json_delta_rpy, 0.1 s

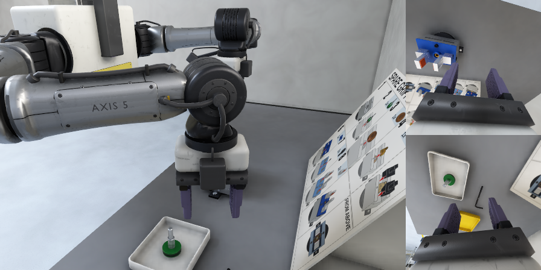R 568 -364 127, -1 0 -100, 91 42 0, 58. L 476 -7 185, 0 0 -100, 2 100 0, 57. Base. Camera 701 -684 390, -38 83 -40, 91 40 -2

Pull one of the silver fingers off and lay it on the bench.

{"right": {"position": {"x": 8.6, "y": -5.2, "z": -11.8}, "rotation": {"roll": 0.3, "pitch": 0.3, "yaw": -7.3}}, "left": {"position": {"x": 7.4, "y": -20.8, "z": -0.4}, "rotation": {"roll": 0.0, "pitch": -0.1, "yaw": 0.3}, "grip": 0.26}}
